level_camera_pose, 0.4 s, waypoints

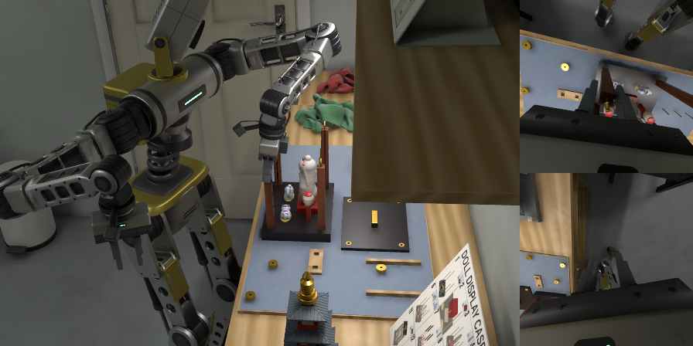R -320 882 1075, 0 100 0, -97 0 -25, 31. L -40 970 1513, -14 99 2, 13 0 99, 30. Base. Camera 1186, -3 54 84, 100 6 0
R420720519500600500403500475031 L490742628486599502513500599030 B500500500

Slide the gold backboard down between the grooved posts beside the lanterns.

L490732628486599501512500599030
